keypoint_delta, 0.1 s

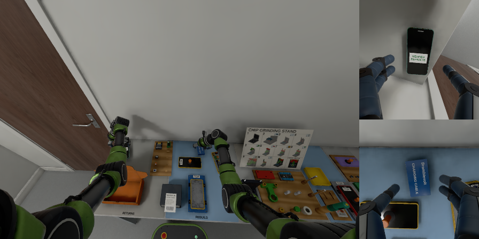R 164 880 525, -1 96 28, 100 -1 6, 76, tips 0 -47 146, 12 46 147, -12 46 147. L -421 842 515, 0 100 0, -97 0 -25, 92, tips 0 55 146, 12 -54 147, -12 -54 147. Base. Camera 942, 0 74 67, 100 0 0

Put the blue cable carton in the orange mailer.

R499519505495499500504500501t500500500i500501500m500501500 L500500500504501502496500500t500500500i500501500m500501500 B500500500
